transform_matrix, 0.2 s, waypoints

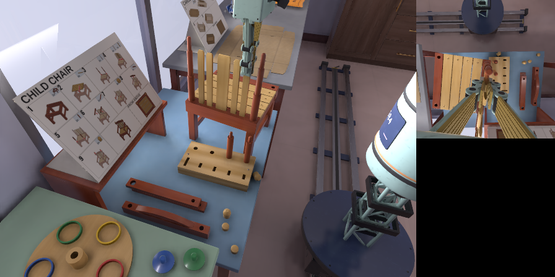R 607 28 408, -1 0 -100, 15 99 0, 7. Base. Camera 479 778 819, 24 -68 -70, -94 -33 0
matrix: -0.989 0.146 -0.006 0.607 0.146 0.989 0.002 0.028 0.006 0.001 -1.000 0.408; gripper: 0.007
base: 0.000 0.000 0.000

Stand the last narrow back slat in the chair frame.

matrix: -0.989 0.146 -0.005 0.607 0.146 0.989 0.002 0.028 0.005 0.001 -1.000 0.407; gripper: 0.022
